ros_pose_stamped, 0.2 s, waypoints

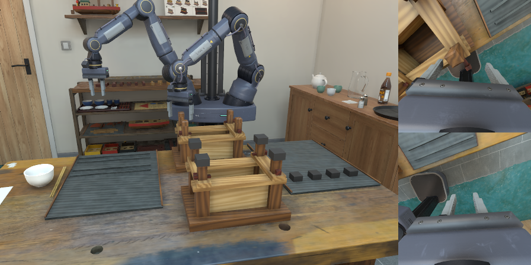R 248 -554 281, 0 0 -100, -1 -100 0, 40. L 309 -153 188, 1 0 -100, -44 -90 0, 103. Base. Camera 1590 -26 562, -94 -3 -34, -3 100 0
right_pose: {position: {x: 0.2483, y: -0.5535, z: 0.2805}, orientation: {x: -1.000, y: 0.003, z: -0.002, w: 0.001}}
right_gripper: {position: 0.0402}
left_pose: {position: {x: 0.3085, y: -0.1528, z: 0.1877}, orientation: {x: 0.974, y: -0.225, z: 0.003, w: 0.000}}
left_gripper: {position: 0.1027}
base: {forward: 0.0000, left: 0.0000, turn_left: 0.000}

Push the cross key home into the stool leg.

right_pose: {position: {x: 0.2484, y: -0.5535, z: 0.2805}, orientation: {x: -1.000, y: 0.003, z: -0.002, w: 0.001}}
left_pose: {position: {x: 0.3158, y: -0.1515, z: 0.1870}, orientation: {x: 0.935, y: -0.354, z: 0.002, w: 0.001}}
base: {forward: 0.0000, left: 0.0001, turn_left: 0.000}
